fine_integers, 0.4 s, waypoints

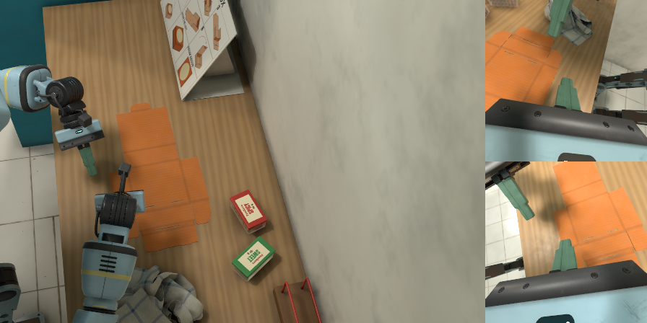R 458 35 906, 12 61 -79, 98 -19 0, 0. L 405 139 892, 7 -76 -65, -100 -9 0, 0. Base. Camera 386 -750 2281, 24 49 -84, 94 -34 7
45770,3494,90562,-20269,-16760,-7028,0,40535,13902,89227,17937,-16391,8367,0,0,0,0

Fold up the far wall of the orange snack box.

45807,3518,90573,-20268,-16762,-7028,0,40574,13920,89224,17937,-16388,8366,10,5340,1689,-119
